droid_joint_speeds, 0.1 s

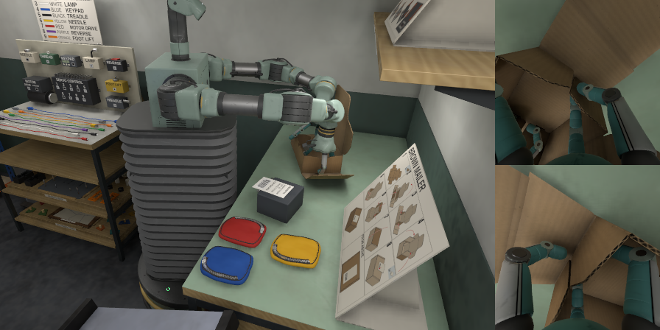R joints 93 16 -111 78 -105 87 122, 544 -80 17, -7 0 -100, -3 100 0, 37, tips 0 -26 133, 25 14 132, -22 13 133. L joints 85 23 -91 77 -124 107 95, 562 119 47, -7 -1 -100, 27 96 -3, 72, tips 0 7 146, 101 -60 122, -3 -6 146. Torso joints 308. Base. Camera 282 -1164 645, -1 87 -49, 100 2 1

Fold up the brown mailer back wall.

[0.00, 0.00, 0.00, -0.01, 0.00, 0.00, -0.01, 0.74, 0.000, 0.000, 0.000, 0.000, 0.000, 0.000, 0.000, 0.000, 0.000, 0.00, 0.00, 0.00, -0.01, 0.00, 0.00, 0.00, 0.61, 0.000, -0.022, -0.021, -0.027, 0.026, 0.036, 0.000, 0.000, 0.000, 0.000, 0.000, 0.000, 0.00]
